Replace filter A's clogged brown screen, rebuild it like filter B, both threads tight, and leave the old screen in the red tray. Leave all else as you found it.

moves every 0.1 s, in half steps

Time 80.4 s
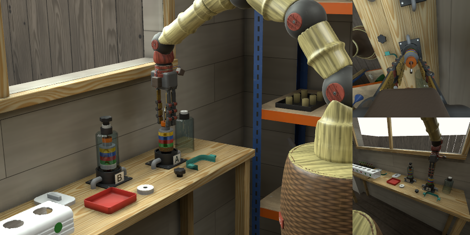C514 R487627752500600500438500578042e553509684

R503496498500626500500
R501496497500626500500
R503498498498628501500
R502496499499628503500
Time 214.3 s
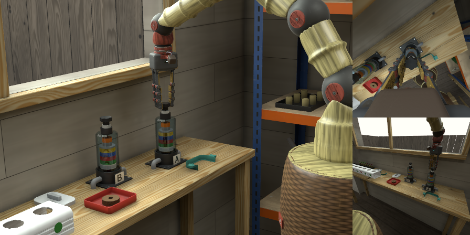C514 R487611752500600500595500532036e556502681

R504496495501626502500
R504496495501624502500
R504496495501624502500
R504496495501626502500
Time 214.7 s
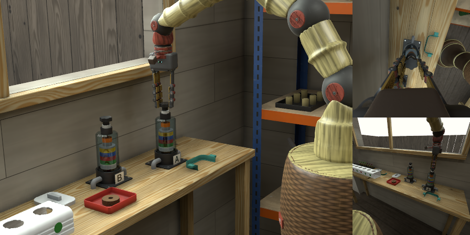C514 R487611752501600500586499449036e556502681

R503496493501626502500
R501496495501626502500
R501496495501626502500
R501496495502626503500
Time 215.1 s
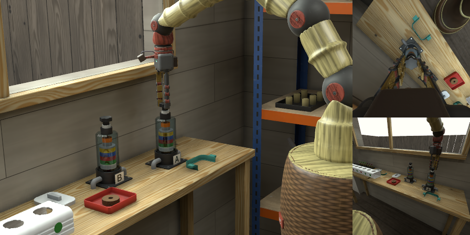C514 R487611752501600499515499401036e556503681

R502496496502626503500
R502496496501622502500
R502496496501586502500
R502496496503540501500
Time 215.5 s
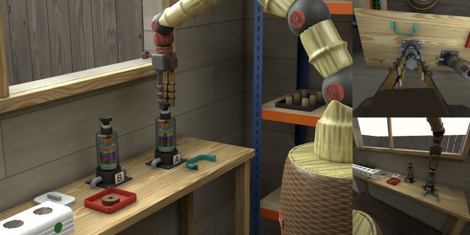C514 R487611752500600500448500415036e557502681

hold
hold
R501496497500498500513
hold
hold
